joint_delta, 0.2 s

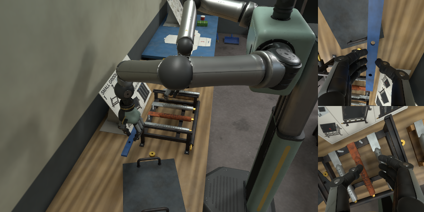R joints 103 12 -119 114 -68 -16 -61, 480 -55 173, 30 -6 -95, -31 -95 -3, 37, tips 0 -28 145, 23 26 146, 0 26 147, -23 26 147. L joints 103 34 -123 84 -68 16 -42, 578 272 179, -7 0 -100, 100 -1 -7, 17, tips 0 19 143, 23 -16 146, 0 -16 146, -23 -15 146. Torso joints 813. Base. Camera 286 985 933, 18 -76 -62, -97 -23 -1

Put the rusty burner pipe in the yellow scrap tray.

R486454493484511473445499t500500500i500500500m500500500r500500500 L501500500501499500500486t500463478i500526487m500519492r500527486 B500500500
